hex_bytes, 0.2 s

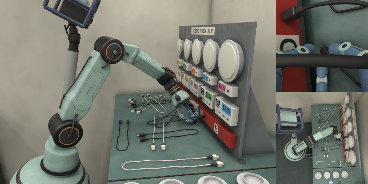R 255 424 945, 50 74 -44, -55 67 49, 24, tips 0 -20 147, 18 10 147, -17 10 147. Base. Camera 1252, -1 29 96, 100 4 0

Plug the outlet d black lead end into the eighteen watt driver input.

802817833800800800D55800800800800800800800800800800800800
